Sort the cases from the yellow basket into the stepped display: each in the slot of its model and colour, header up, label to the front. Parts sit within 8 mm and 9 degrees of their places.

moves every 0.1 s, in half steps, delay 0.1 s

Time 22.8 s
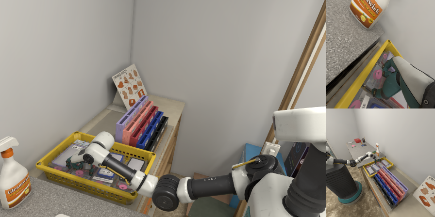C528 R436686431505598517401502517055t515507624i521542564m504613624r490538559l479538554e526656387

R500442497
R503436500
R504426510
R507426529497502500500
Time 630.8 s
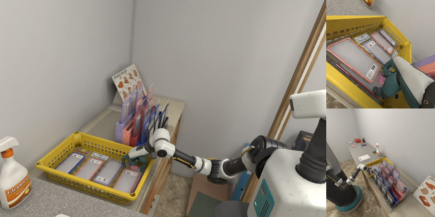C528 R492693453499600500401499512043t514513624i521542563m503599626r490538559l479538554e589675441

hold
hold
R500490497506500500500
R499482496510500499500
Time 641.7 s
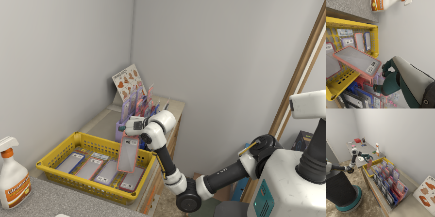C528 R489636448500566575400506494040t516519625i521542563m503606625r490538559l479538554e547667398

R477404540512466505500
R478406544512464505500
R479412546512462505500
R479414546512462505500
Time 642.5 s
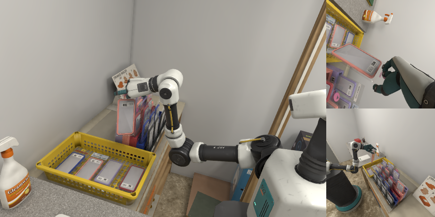C528 R477599466458551575415506448040t516519625i521542563m503606625r490538559l479538554e542643435

R489428548509462508500
R493434549509460508500
R496440552511462509500
R501448555511462512500
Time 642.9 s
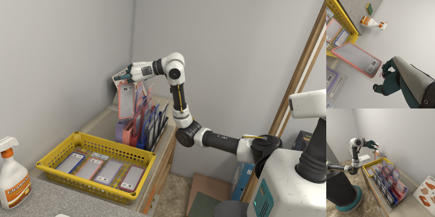C528 R474585476437544565431508428040t516519625i521542563m503606625r490538559l479538554e549631452

R504458555511462512500
R508466557511462512500
R511472557511464512500
R515478556511464515500
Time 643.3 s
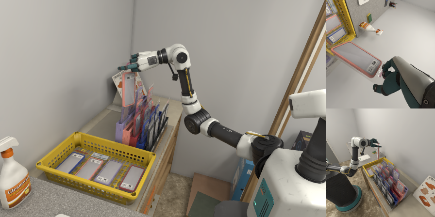C528 R474577488420534549451509413040t516519625i521542563m503606625r490538559l479538554e558621462

R517486552512466516500
R517490546510470518500
R515494538508476515500
R511496525507482510500
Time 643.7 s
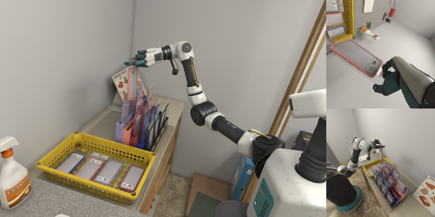C528 R476573499407522530472512405040t516519625i521542563m503606625r490538559l479538554e564613467

R508496515505488506500
hold
R504496499
hold
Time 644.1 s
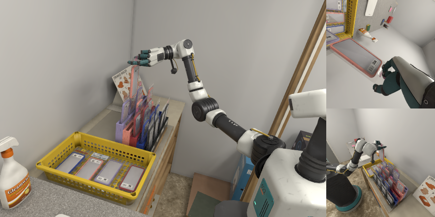C528 R477573503404516522480514403040t516519625i521542563m503606625r490538559l479538554e564609467

hold
R503496497
R503498497
R503506497
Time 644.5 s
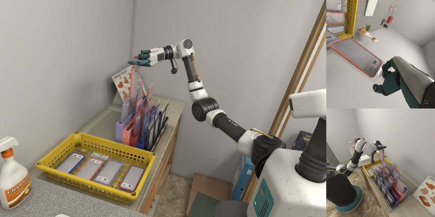C528 R478573503404516522480514403040t516519625i521542563m503606625r490538559l479538554e564609467

R503518500499500501500
R503538503
R505556506497500503500
R507572507496502504500
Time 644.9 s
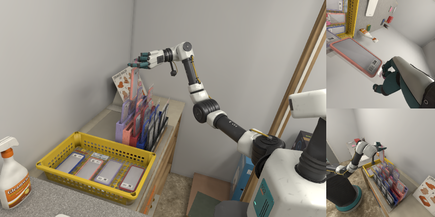C528 R477578504404516522480513403040t516519625i521542563m503606625r490538559l479538554e567612468

R508580506496502504500
R507578505496500504500
R505572503494500503500
R503566503494500503500
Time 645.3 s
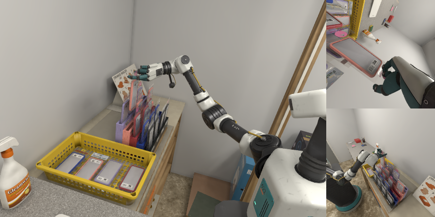C528 R478594506404514522479510403040t516519625i521542563m503606625r490538559l479538554e580620473

R504564502496498501500
R504558502496498501500
R504548502
R503534500497500500500
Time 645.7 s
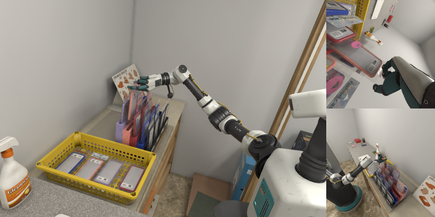C528 R478607507403514521479506402040t516519625i521542563m503606625r490538559l479538554e588623475

R504518499
R503508497
hold
hold
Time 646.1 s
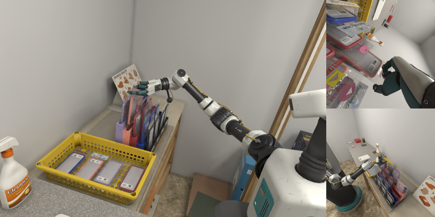C528 R479613507403514521479504402040t516519625i521542563m503606625r490538559l479538554e590623475

hold
hold
hold
hold
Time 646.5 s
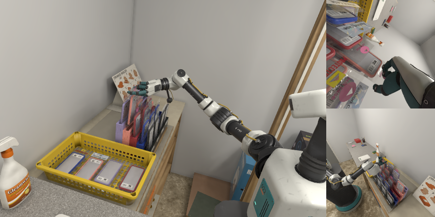C528 R479613507403514521479504402040t516519625i521542563m503606625r490538559l479538554e590623475

R503496495
hold
hold
hold
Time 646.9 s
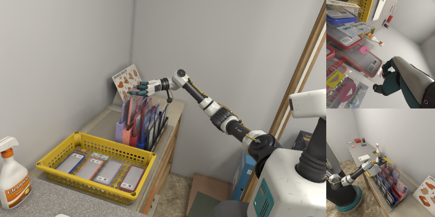C528 R479613507403514521479504402040t516519625i521542563m503606625r490538559l479538554e591623475

hold
R502496496500502500500
R500498494
R502502493
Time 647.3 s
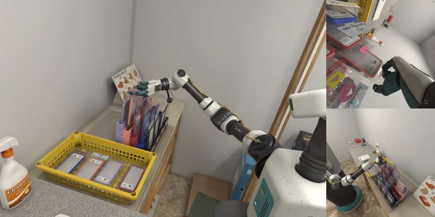C528 R479613507403514522479504402040t516519625i521542563m503606625r490538559l479538554e591623475

R502508496
R503508497
R503508497
R504506499
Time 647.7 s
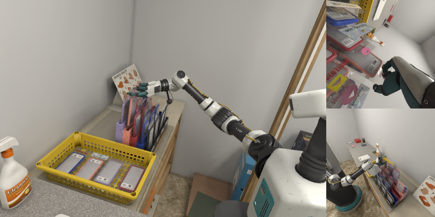C528 R478615507404514522478504402040t516519625i521542563m503606625r490538559l479538554e592623475

R504506502
R503504500504500499500
R500504494507500499500
R501504489507500499500
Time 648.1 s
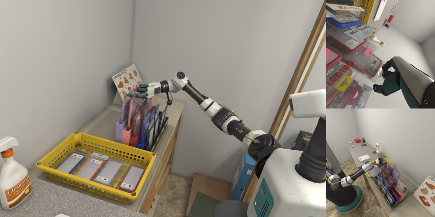C528 R479617508404514522478505403040t516519625i521542563m503606625r490538559l479538554e592624475

R499504487504500499500
R501502486504500499500
R498502486506500497500
R499502487507500499500
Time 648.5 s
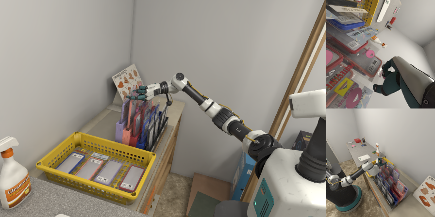C528 R478618506404514523479509403040t516519625i521542563m503606625r490538559l479538554e593624475

R499504487504500499500
R501506489504500499500
R499506490
R500506492
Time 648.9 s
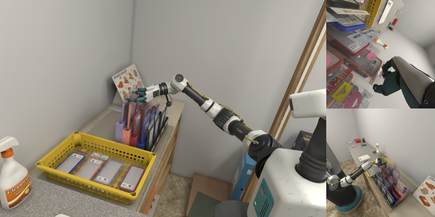C528 R478620504404515523479513403040t516519625i521542563m503606625r490538559l479538554e594624475

R502506493499500493500
R506504495498500486500
R506502495495500483500
R507502496495502483500
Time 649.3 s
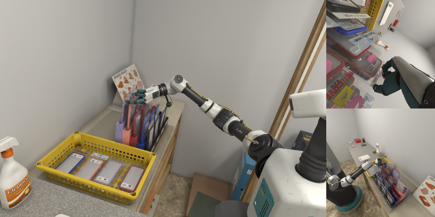C528 R478622503405519523479514403040t516519625i521542563m503606625r490538559l479538554e594625475

R507504496495502483500
R509504495495500483500
R509504495495500483500
R509502495495500483500
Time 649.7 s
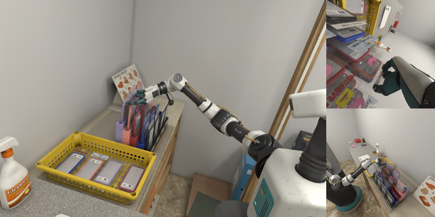C528 R479624503408531523481513403040t516519625i521542563m503606625r490538559l479538554e590626474

R507502493495500483500
R509504495497500484500
R504504496497502484500
R503504497495502483500
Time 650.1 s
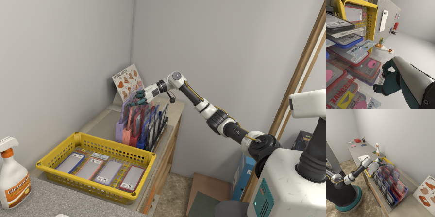C528 R480626502412543521482512402040t515519625i521542563m503606625r490538559l479538554e586627473

R502506496494500481500
R502506496494500481500
R500506497495500483500
R499506499497500484500
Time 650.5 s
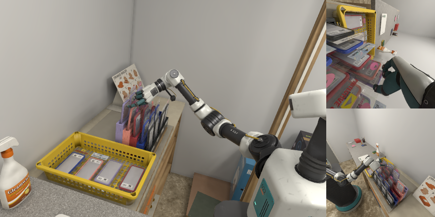C528 R481628502418554520483510402040t515519625i521542563m503606625r490538559l479538554e578628471

R499506499496500487500
R497506497498502491500
R497506497
R500504497
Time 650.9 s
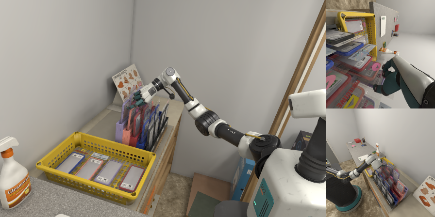C528 R480630503423562518484509402040t515519625i521542563m503606625r490538559l479538554e571627468

R503504497
R503504497
R502504496
R502496496
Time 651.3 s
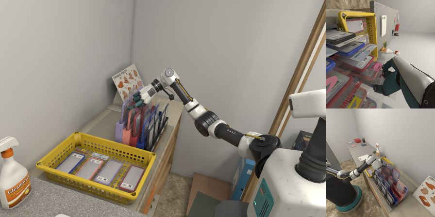C528 R480632503424562519484509402040t514519625i521542563m503606625r490538559l479538554e571627468

hold
hold
hold
hold
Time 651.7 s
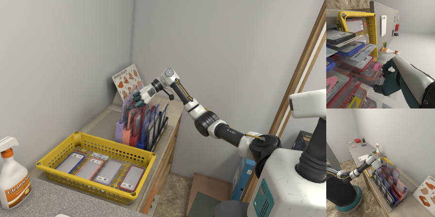C528 R480632503424562519484509402040t514519625i521542563m503606625r490538559l479538554e571627468

hold
Rt501489500m500507499
Rt502482499m500509498
Rt504483499m500509498
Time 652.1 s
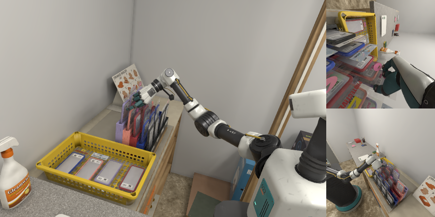C528 R480632503424562519484509402042t515518625i521542563m503607625r490538559l479538554e571627468

Rt501486498m500506499
Rt499498499m500500501
Rt497503500i500499500m500498501
Rt498505501m500497501
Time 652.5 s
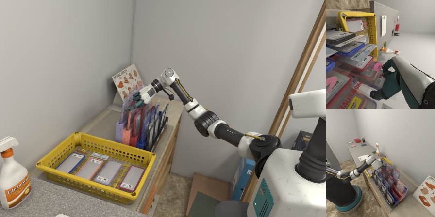C528 R479632503424562519484509402064t517500624i521542563m503616623r490538559l479538554e571627468

Rt499504501
Rm500499500
Ri500501500
hold
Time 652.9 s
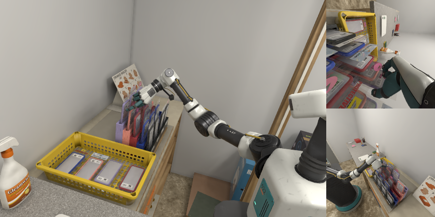C528 R479632503424562519484509402056t515506625i521542563m503613624r490538559l479538554e571627468

hold
R507476496
R516452494
R529428487
R536420481499502499500
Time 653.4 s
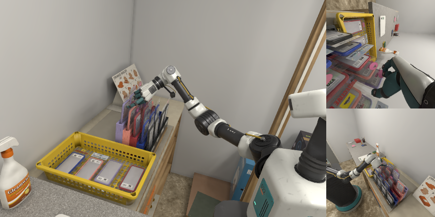C528 R481626502424562519484509402057t515506625i521542563m503613624r490538559l479538554e571626468

R527422470493512493500
R507434456485522486500t500501500
R484456450481528482500m501500500
R472472450481530482500t500502499
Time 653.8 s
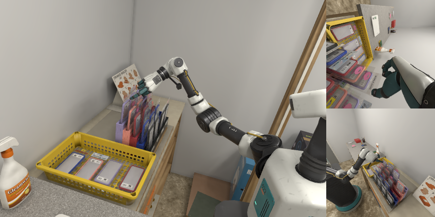C528 R485613496430568522474504404056t515506625i521542563m503613624r490538559l479538554e572623469

R466484453483532483500
R466490456481532485500
R466494456482532486500
R466496453482532486500
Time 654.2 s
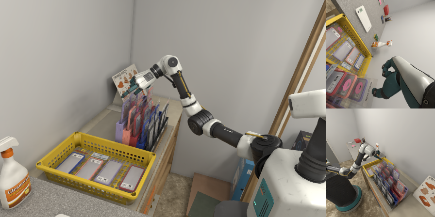C528 R478611487444579526453496412054t515508624i521542563m504613624r490538559l479538554e562624464

R466500453482532486500
R464504454482532486500
R463510458484534488500
R463514461482534489500
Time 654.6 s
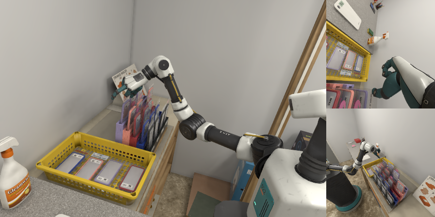C528 R471612479459587527434491425054t515508624i521542563m504613624r490538559l479538554e552626456

R464522465482534489500
R463530471484534491500
R464542478484534491500
R464550487484534491500
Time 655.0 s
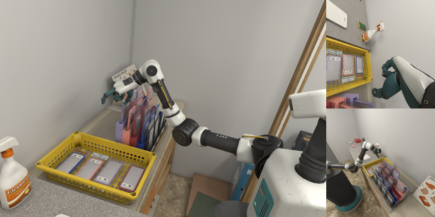C528 R463618472472593524417489445054t515508624i521542563m504613624r490538559l479538554e544629447

R464560492484534491500
R465568497485536492500
R468574497486536491500
R469576498488536492500
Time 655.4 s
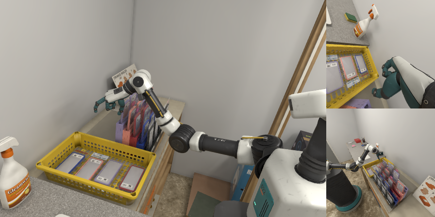C528 R456632471483597518406490468054t515508624i521542563m504613624r490538559l479538554e540633440

R469578498486536494500
R469582498486536494500
R470580497486536494500
R472582496486536494500
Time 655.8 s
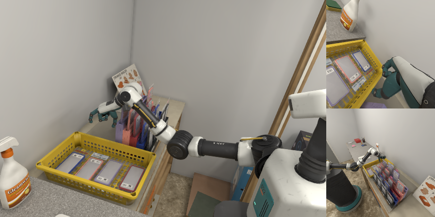C528 R450649471493599511400493494054t515508624i521542563m504613624r490538559l479538554e538637434

R473582494488536495500
R475576493490534495500
R481562493493528495500
R486546494495522497500
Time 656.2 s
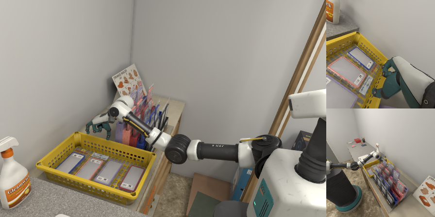C528 R444666470499600503402498519054t515508624i521542563m504613624r490538559l479538554e536639429

R495522497496512498500
R500508497
hold
R503496497
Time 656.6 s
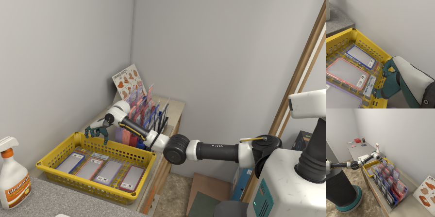C528 R443671470500600500404500526054t515508624i521542563m504613624r490538559l479538554e534638427

hold
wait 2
Rt500501500m500493501
hold
hold
